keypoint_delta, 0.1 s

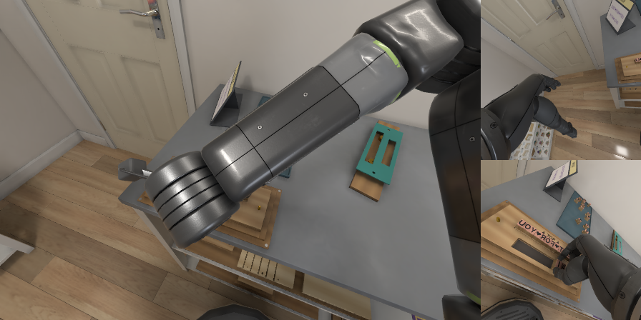R -16 359 198, 0 100 0, 34 0 94, 7, tips 15 31 124, 16 61 125, 7 45 62, -10 43 56, -22 41 51. L -380 128 114, 0 100 0, 20 0 -98, 96, tips 15 12 123, 21 -106 124, 4 -106 125, -13 -107 122, -28 -104 102. Base. Head -12 35. Camera 404, 4 75 66, 100 -5 0

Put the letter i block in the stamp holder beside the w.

R500503501502500506498500493t501512497i502488496m500500500r500500500l500500500 L500500500 B500500500 E501499
